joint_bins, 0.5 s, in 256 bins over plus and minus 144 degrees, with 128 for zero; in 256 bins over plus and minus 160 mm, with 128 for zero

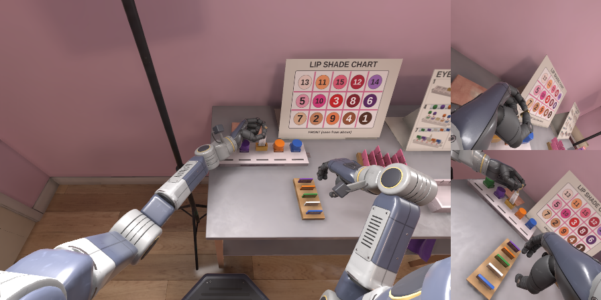R joints 62 7 -32 116 26 -92 -33, 404 -310 97, -1 0 -100, 98 19 -1, 43, tips 14 18 124, 23 76 125, 7 76 126, -10 40 66, -21 39 60. L joints -6 34 -31 45 134 -28 -28, 607 -148 126, 0 -100 0, -100 0 3, 0, tips 18 -37 106, 19 -55 108, 7 -44 64, -10 -42 58, -22 -41 52. Torso joints 609. Base. Head 0 53. Camera 108 -1 663, 60 0 -80, 0 -100 0

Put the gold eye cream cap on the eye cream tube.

128 128 128 128 128 128 128 114 128 128 128 128 128 128 128 128 128 128 128 128 128 128 128 128 129 127 127 128 127 130 1 128 128 128 128 128 128 128 128 128 128 128 128 128 128 128 128 128 128 128 128 128
